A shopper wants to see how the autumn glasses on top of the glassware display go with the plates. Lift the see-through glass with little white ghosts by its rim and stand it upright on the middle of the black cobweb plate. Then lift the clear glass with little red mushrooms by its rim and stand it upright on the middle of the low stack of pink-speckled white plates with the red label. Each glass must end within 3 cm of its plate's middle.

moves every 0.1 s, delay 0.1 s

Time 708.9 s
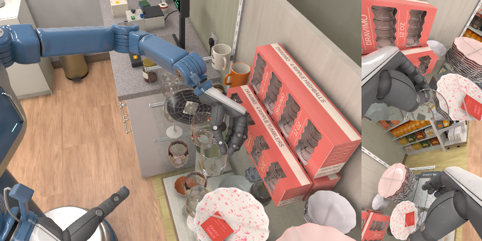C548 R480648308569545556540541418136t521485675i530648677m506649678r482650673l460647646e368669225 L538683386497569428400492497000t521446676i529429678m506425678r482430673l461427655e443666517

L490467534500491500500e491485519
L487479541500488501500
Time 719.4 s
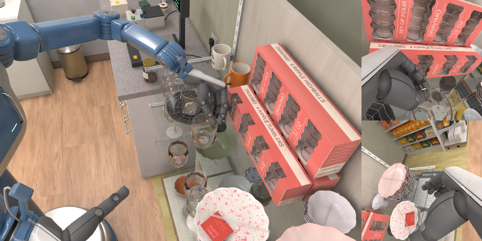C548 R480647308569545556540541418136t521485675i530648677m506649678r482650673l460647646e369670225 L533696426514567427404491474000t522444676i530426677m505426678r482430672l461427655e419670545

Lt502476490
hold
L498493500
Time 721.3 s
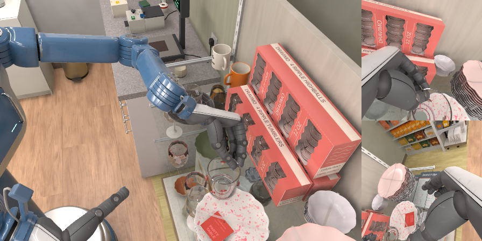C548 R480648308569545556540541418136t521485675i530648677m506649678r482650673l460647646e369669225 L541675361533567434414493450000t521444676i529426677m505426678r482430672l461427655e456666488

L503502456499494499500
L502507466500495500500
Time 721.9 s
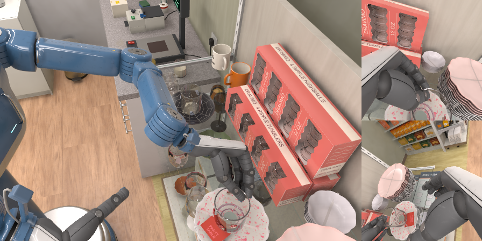C548 R480648308569545556540541418136t521485675i530648677m506649678r482650673l460647646e369670225 L544679345538567436417494445000t521444676i529426677m505426678r482430672l461427655e458667470

hold
hold
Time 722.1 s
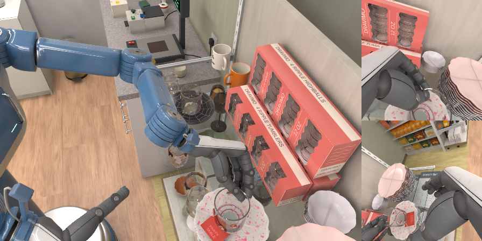C548 R480648308569545556540541418136t521485675i530648677m506649678r482650673l460647646e369670225 L543679345538567436417494445000t521444676i529426677m505426678r482430672l461427655e458667470

L499499501
L499501500
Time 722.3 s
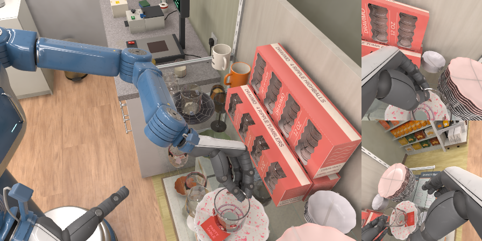C548 R480647308569545556540541418136t521485675i530648677m506649678r482650673l460647646e369669225 L543679345538567436417494445000t521444676i529426677m505426678r482430672l461427655e458667470

L499503500
L498504500
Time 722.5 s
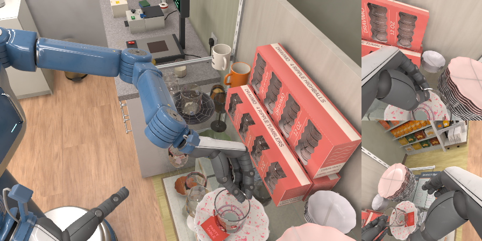C548 R480648308569545556540541418136t521485675i530648677m506649678r482650673l460647646e369670225 L544680344538567436417494445000t521444676i529426677m505426678r482430672l461427655e458668470

L498503501
L498503501e500501497
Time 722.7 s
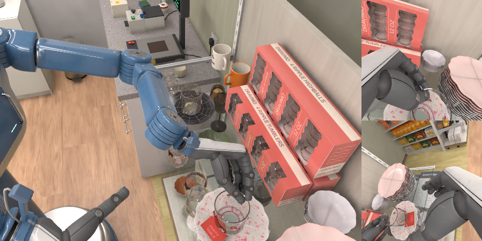C548 R480648308569545556540541418136t521485675i530648677m506649678r482650673l460647646e369670225 L544681344538567436417494445000t521444676i529426677m505426678r482430672l461427655e458668469

L498503500e500501497
L498503500e500502496
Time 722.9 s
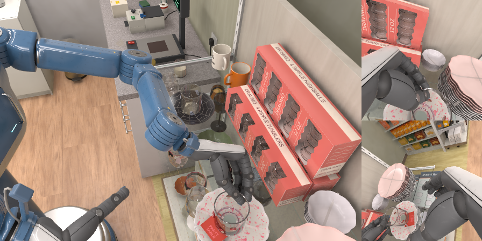C548 R480648308569545556540541418136t521485675i530648677m506649678r482650673l460647646e369670225 L543682344538567436417494445000t521444676i529426677m505426678r482430672l461427655e458668470

L498503500e500502496
L499503501
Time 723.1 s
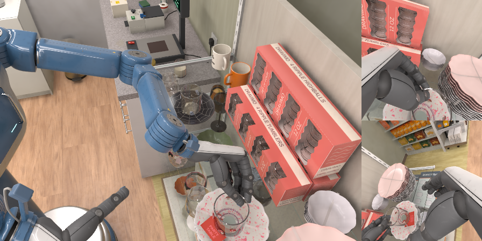C548 R480648308569545556540541418136t521485675i530648677m506649678r482650673l460647646e369670225 L543683344538567436417494445000t521444676i529426677m505426678r482430672l461427655e458669469

L499503502
L498504502
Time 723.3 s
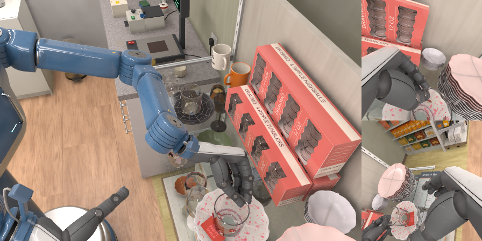C548 R480648308569545556540541418136t521485675i530648677m506649678r482650673l460647646e369670225 L544684344538567436417494445000t521444676i529426677m505426678r482430672l461427655e458669469

L498497502
hold
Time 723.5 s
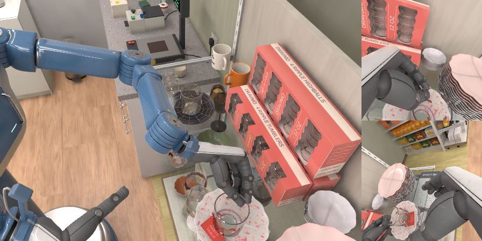C548 R480647308569545556540541418136t521485675i530648677m506649678r482650673l460647646e369670225 L543684344538567436417494445000t521444676i529426677m505426678r482430672l461427655e458669470

hold
Lm502511495
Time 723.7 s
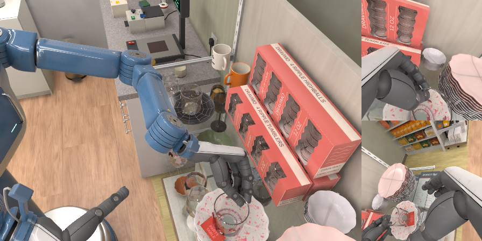C548 R480648308569545556540541418136t521485675i530648677m506649678r482650673l460647646e369670225 L543684344537567436417494445000t521444676i529426677m505426678r482430672l461427655e458669469

hold
hold
